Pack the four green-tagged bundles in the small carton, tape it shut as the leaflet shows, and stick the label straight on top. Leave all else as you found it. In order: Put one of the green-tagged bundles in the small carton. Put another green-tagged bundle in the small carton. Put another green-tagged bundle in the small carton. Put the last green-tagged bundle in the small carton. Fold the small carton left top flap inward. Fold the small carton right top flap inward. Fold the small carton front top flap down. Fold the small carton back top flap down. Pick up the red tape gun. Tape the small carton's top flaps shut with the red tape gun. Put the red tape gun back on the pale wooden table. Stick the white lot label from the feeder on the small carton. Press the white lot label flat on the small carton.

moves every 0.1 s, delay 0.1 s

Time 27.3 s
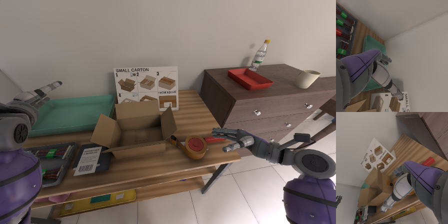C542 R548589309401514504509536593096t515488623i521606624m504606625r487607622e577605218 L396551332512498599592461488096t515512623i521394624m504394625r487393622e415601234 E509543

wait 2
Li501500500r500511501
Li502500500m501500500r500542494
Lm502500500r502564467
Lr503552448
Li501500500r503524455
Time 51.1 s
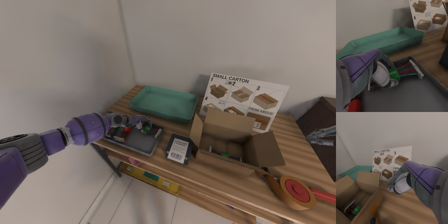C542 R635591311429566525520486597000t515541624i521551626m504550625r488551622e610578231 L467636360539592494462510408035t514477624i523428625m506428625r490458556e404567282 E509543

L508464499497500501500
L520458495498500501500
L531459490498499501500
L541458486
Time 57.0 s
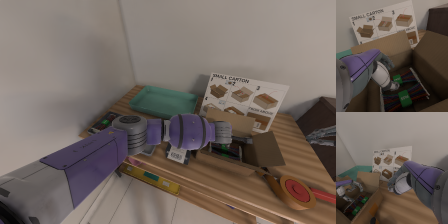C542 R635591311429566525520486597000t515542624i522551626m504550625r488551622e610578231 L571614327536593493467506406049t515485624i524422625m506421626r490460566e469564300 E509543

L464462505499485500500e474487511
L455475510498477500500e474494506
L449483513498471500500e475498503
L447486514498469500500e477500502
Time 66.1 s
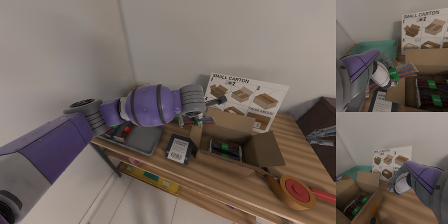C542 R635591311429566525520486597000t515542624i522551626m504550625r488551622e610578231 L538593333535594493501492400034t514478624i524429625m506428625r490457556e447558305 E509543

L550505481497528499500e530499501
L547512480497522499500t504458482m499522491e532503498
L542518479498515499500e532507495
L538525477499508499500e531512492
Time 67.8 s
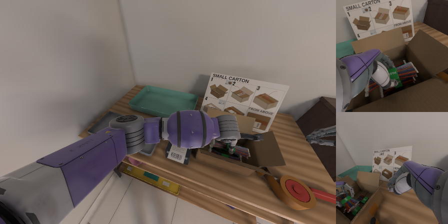C542 R635591311429566525520486597000t515542624i522551626m504550625r488551622e610578231 L570619316529593477467487407034t514478624i524429625m506428625r490457555e472569297 E509543

L502535499e504514491
L500527499e503512492
L500517500e502507495
L500509500t505459483i497522493m500521492
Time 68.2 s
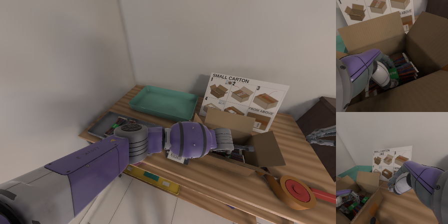C542 R635591311429566525520486597000t515542624i522551626m504550625r488551622e610578231 L571631316530593477467488407035t514478624i524429625m505429626r490457555e473574294 E509543

L500504500
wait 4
Lt502478494i499512497m500511496
Lt501500500i500501500m500501500
Lt500501500i500499500m500499500
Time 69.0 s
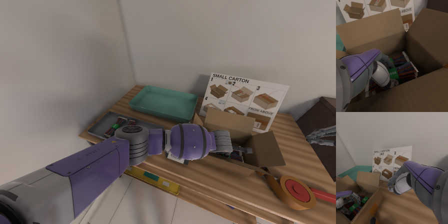C542 R635591311429566525520486597000t515542624i522551626m504550625r488551622e610578231 L571632315530593477467488406036t514480624i523429626m506428626r490457555e473574294 E509543

Lt500501500i500498500m500498500
Lt500500499i500497500m500498500
Lt500501500i500497500m500497500
Lt501508500i500492500m500492500r500502504
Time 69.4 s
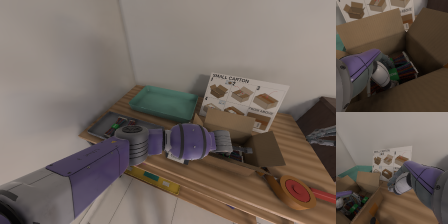C542 R635591311429566525520486597000t515542624i522551626m504550625r488551622e610578231 L571632316530593477467488406041t514481624i523426626m506425626r490457555e473574294 E509543

Lt501507500i500495500r500503506
Li500498500m500497500r500502508
Lm500502500
L500496501t501501500r500500504
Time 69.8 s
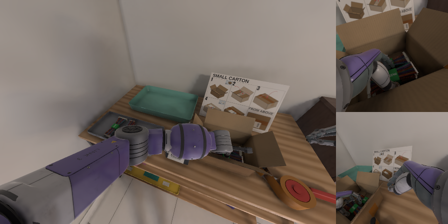C542 R635591311429566525520486597000t515542624i522551626m504550625r488551622e610578231 L571632316530593477467488406051t515486624i523421626m506420626r490459563e473574294 E509543

L501488504r500500503
L501476509t501500500m500501499
L501465514t500498500
L497455518e496476514
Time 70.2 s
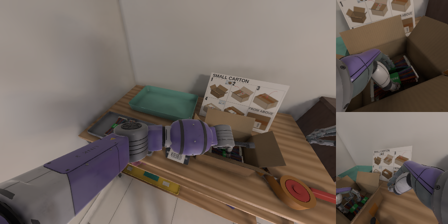C542 R635591311429566525520486597000t515542624i522551626m504550625r488551622e610578231 L571623319530593477467488406050t516487624i523422626m506422625r490459566e473570296 E509543

L490449520500498500500t499498500e490473517
L479452520501493500500e482477516
L468461518502486500500e475485512
L458473516502478500500e470492509
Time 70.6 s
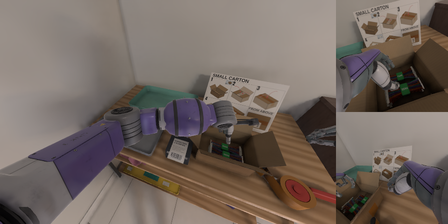C542 R635591311429566525520486597000t515542624i522551626m504550625r488551622e610578231 L563604327532593482477490403048t515485624i523422626m506422625r490459566e466561302 E509543

L451482515503473500500e469498505
L447487514503470500500e470501503
L446487514503469500500e473501501
L445491513503470500500e474502500
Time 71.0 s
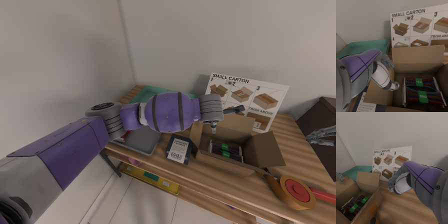C542 R635591311429566525520486597000t515542624i522551626m504550625r488551622e610578231 L542597333537593501518494402048t515485624i523422626m506422625r490459566e453561304 E509543

L445494513503474500500e472502499
L441499513503477501500e466503497
L438505513502481501500e461504494
L437509513501484501500e457503490
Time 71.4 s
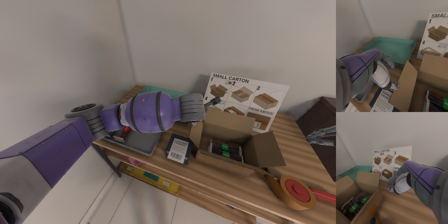C542 R635591311429566525520486597000t515542624i522551626m504550625r488551622e610578231 L518595339534593516549498413048t515485624i523422626m506422625r490459566e439562302 E509543

L436512513501486501500e454503487
L435511513501487502500e454500485
L435513512501487502500e456500482
L435511512501487501500e457497480
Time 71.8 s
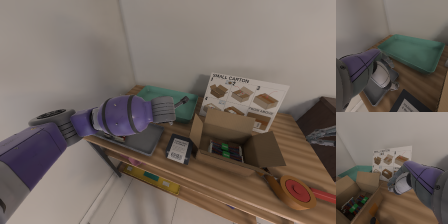C542 R635591311429566525520486597000t515542624i522551626m504550625r488551622e610578231 L490600344528593524565500424048t515485624i523422626m506422625r490459566e420562296 E509543

L438512511501488501500e461496479
L437512512501487501500e463495478
L437511513502487501500e467493478
L437511512501487502500e470492478
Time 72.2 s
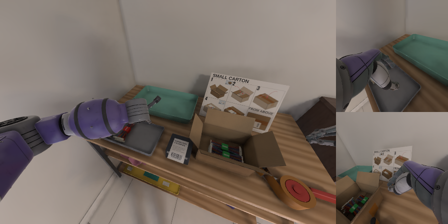C542 R635591311429566525520486597000t515542624i522551626m504550625r488551622e610578231 L464605349523593530578502437048t515485624i523422626m506422625r490459566e404560286 E509543

L435511512501487502500e472491478
L436511512501487501500e476491479
L436512512502487501500e479492481
L438511513502488501500
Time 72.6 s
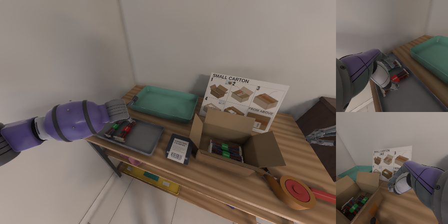C542 R635591311429566525520486597000t515542624i522551626m504550625r488551622e610578231 L436609354515592535588504453048t515485624i523422626m506422625r490459566e394556277 E509543

L440513512501488501500
L449518511501490501500
L465528509501494501500
L480531507501497501500
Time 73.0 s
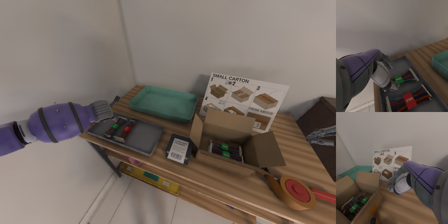C542 R635591311429566525520486597000t515542624i522551626m504550625r488551622e610578231 L415617359509592538593505465048t515485624i523422626m506422625r490459566e391556273 E509543

L490528504
L497519502
L499508501500500500500
hold
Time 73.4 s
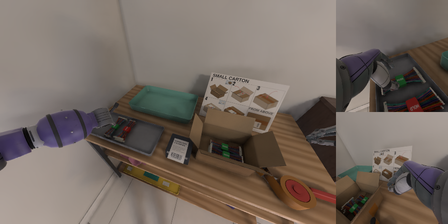C542 R635591311429566525520486597000t515542624i522551626m504550625r488551622e610578231 L412626360508592538594506466048t515485624i523422626m506422625r490459566e392560273 E509543

hold
L502509503t500503500i501497500m500497500e505502505
L503519506500499499500m500496500
L504524509
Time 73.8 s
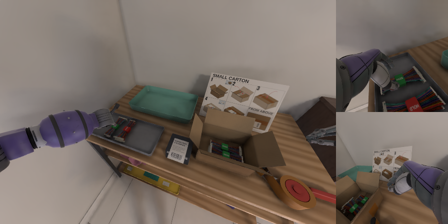C542 R635591311429566525520486597000t515542624i522551626m504550625r488551622e610578231 L413629361509592538594505466052t515487624i524420626m506420625r490459566e394561275 E509543

L503525509
L503522509
L502517507
L501509504
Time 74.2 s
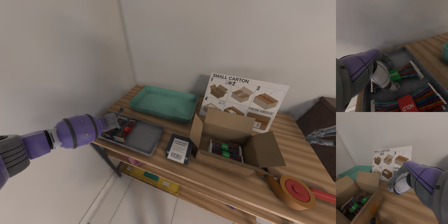C542 R635591311429566525520486597000t515542624i522551626m504550625r488551622e610578231 L414639365509592538594505467054t515488624i524419626m506418625r490459566e399566278 E509543

hold
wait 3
Lt500496500i500503500m500502500
Lt500491500i500508500m500508500
Lt500487500i500512500m500512500
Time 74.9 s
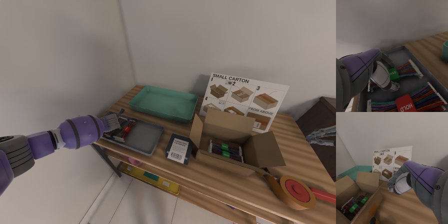C542 R635591311429566525520486597000t515542624i522551626m504550625r488551622e610578231 L414639365509592539594505467051t515486624i524420626m506419625r490459566e400567278 E509543

Lt500489500i500513500m500512500
Lt500494500i499502499
Lt501485496i498508498m500505498r500500499
Lt503467489i498515495m500511495r500500497
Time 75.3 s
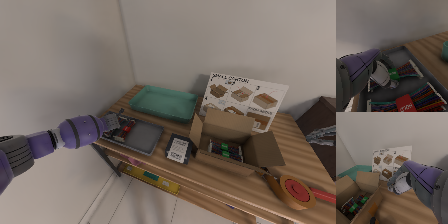C542 R635591311429566525520486597000t515542624i522551626m504550625r488551622e610578231 L414639365509592539594505467038t515481625i524428626m506428626r490459566e400567278 E509543

Lt505456481i498522493m499518492
L500499500t505458482m499519492r500500497
L500492500t506457481i497525492m499522491r500500497
L501482500
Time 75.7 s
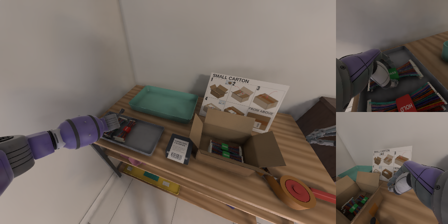C542 R635591311429566525520486597000t515542624i522551626m504550625r488551622e610578231 L414639365509592538594505467035t514477624i524428625m506427625r490459563e400566278 E509543

L503472500r500500497
L509466498500501500500e491484500
L524467495500504500500r500499497e494486502
L540473491500507501500e500493504
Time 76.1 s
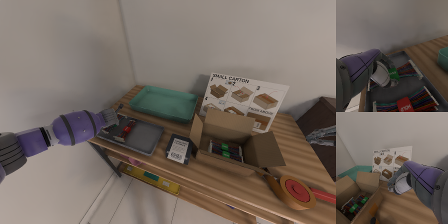C542 R635591311429566525520486597000t515542624i522551626m504550625r488551622e610578231 L417627365509592539594505466034t514477624i524428625m506428625r490459559e396561278 E509543

L550477488500509501500e505499507
L555477487500510500500r500499498e509500510
L556478487500510500500e513502512
L557477488500510500500e517502515
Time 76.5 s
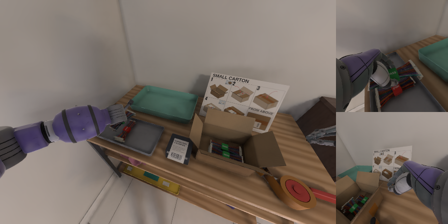C542 R635591311429566525520486597000t515542624i522551626m504550625r488551622e610578231 L438617360513592537589506454034t514477624i524428625m506428625r490458557e400561281 E509543

L557478488500510500500e520503517
L557478488500510500500e523503519
L557478487500510501500e526502519
L555478487500510501500e529501520
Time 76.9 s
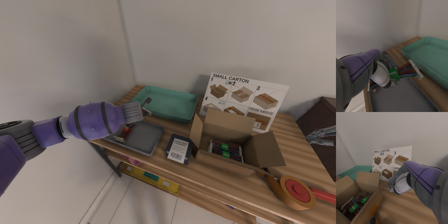C542 R635591311429566525520486597000t515542624i522551626m504550625r488551622e610578231 L462607355518592536581507442034t514477624i524428625m506428625r490458556e409562289 E509543

L557477487500510500500e532500520
L557479487499510500500e536500520
L557477488500510500500e538497519
L556479487500511501500e539496517
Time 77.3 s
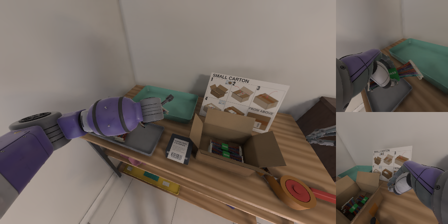C542 R635591311429566525520486597000t515542624i522551626m504550625r488551622e610578231 L486598349522592532572507431034t514477624i524428625m506428625r490458556e423562297 E509543

L556482488500513501500e537495515
L555486489500517500500e533495511
L555492490501523500500e527495508
L554496491501527500500e520495506
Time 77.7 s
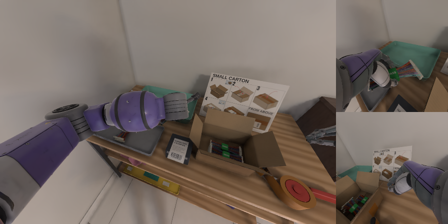C542 R635591311429566525520486597000t515542624i522551626m504550625r488551622e610578231 L510592345527592527555508417034t514477624i524428625m506428625r490458556e437560303 E509543

L554500492501529500500e518496505
L554501493501531500500e518496504
L554501493502531501500e518495503
L553501493502530500500e520495503
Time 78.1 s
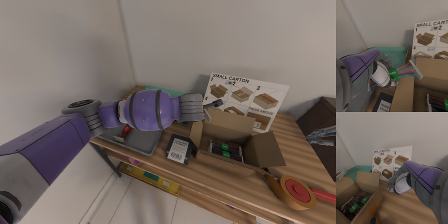C542 R635591311429566525520486597000t515542624i522551626m504550625r488551622e610578231 L533591341535592515516510402034t514477624i524428625m506428625r490458556e446557305 E509543

L554503493501530500500e523496502
L552505492501527500500e526497501
L549510491501521499500e530501498
L544519490501514499500e532506495
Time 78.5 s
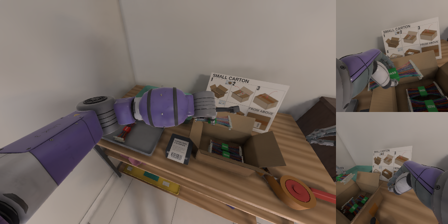C542 R635591311429566525520486597000t515542624i522551626m504550625r488551622e610578231 L555593338537593502476512404034t514477624i524428625m506428625r490458556e457556305 E509543

L540526489500507499500
L537529488500503499500
L527523490
L517516493
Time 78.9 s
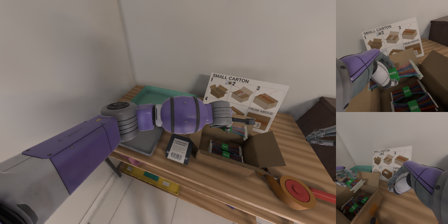C542 R635591311429566525520486597000t515542624i522551626m504550625r488551622e610578231 L572604333537593498467512406034t514477624i524428625m506428625r490458556e471561301 E509543

L508509497
hold
hold
hold
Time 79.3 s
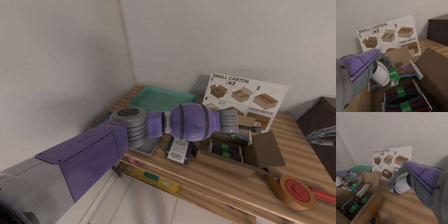C542 R635591311429566525520486597000t515542624i522551626m504550625r488551622e610578231 L575607332538592499467512406034t514477624i524428625m506428625r490458556e473563300 E509543

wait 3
L499500499
hold
L500500500
hold
L500501500
L501508500
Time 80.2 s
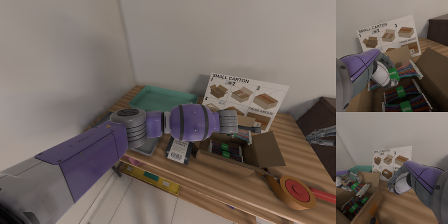C542 R635591311429566525520486597000t515542624i522551626m504550625r488551622e610578231 L575607332538592499467512406034t514477624i524428625m506428625r490458556e473563300 E509543

L501518499
L503532498500500501500e506512493
L504541499e509515490
L504543498e510517487
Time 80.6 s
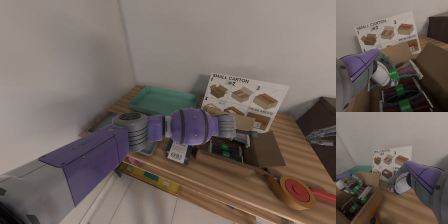C542 R635591311429566525520486597000t515542624i522551626m504550625r488551622e610578231 L576616331537593499467512406034t514477624i524428625m506428625r490458556e475568297 E509543

L502536499e508515488
L501527499501501500500
L500519500
L500509500
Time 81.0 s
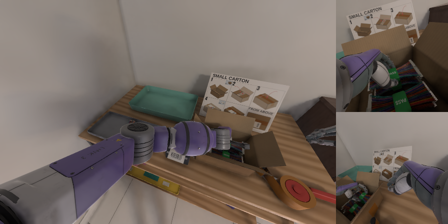C542 R635591311429566525520486597000t515542624i522551626m504550625r488551622e610578231 L577630331537593499466512407034t514477624i524428625m506428625r490458556e478573293 E509543

hold
hold
Lt505467488i498519495m499517494
Lt502488498i499507499m500506499
Lt500501500i500499500m500499500
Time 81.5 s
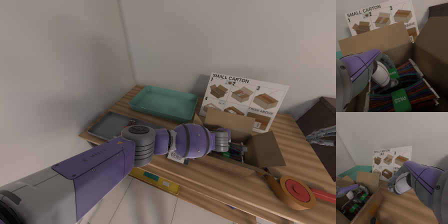C542 R635591311429566525520486597000t515542624i522551626m504550625r488551622e610578231 L577632331537593499466512407035t515478624i524428625m506428625r490458556e478573293 E509543

Li500499500
Lt499501500i500498500m500498500
Lt500501500i500498500m500498500
Lt500506500i500495500m500494500r500501502
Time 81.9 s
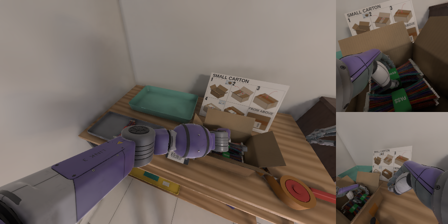C542 R635591311429566525520486597000t515542624i522551626m504550625r488551622e610578231 L577632331537593499466512407040t515480625i524425626m506425625r490458556e478573293 E509543

L500500500t500508499i500493500m500493500r500501505
Lt500505500i499496500r500501505
Lt500501500i499500500r500501506
L500499500t500498500i500502500m500497500r500501505
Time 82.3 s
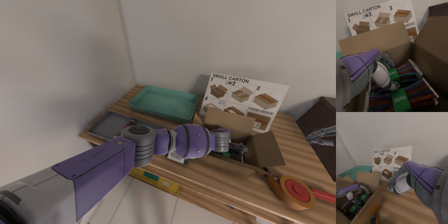C542 R635591311429566525520486597000t515542624i522551626m504550625r488551622e610578231 L577632331537593499466513407052t515487624i524419626m506420626r490459561e478573293 E509543

L499494499i500502500r500501504
L498486498m500497500
L497475495m500498499r500500501
L494466493m500502500
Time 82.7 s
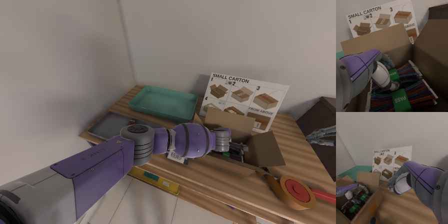C542 R635591311429566525520486597000t515542624i522551626m504550625r488551622e610578231 L576628330537593499466513407051t515485624i524421626m506417625r490460565e476572294 E509543

L488458492m500504500e481482516
L482453493500501500500m500504500e476479518
L476454496502504499500e468479518
L471459499504508498500
